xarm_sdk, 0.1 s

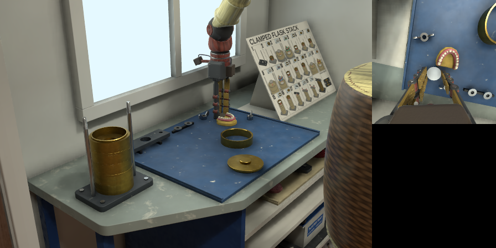R 747 -217 32, 0 0 -100, -35 94 0, 40. Base. Camera -200 819 568, 68 -63 -38, -69 -73 -3
arm.set_servo_cartesian([746.6, -216.8, 32.4, -179.9, 0.2, -159.7])
arm.set_gripper_position(259)
base.move(0.0, 0.0, 0.0)

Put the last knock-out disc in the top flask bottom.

arm.set_servo_cartesian([746.9, -216.4, 50.0, -179.8, 0.3, -159.7])
arm.set_gripper_position(8)
base.move(0.1, 0.0, 0.0)
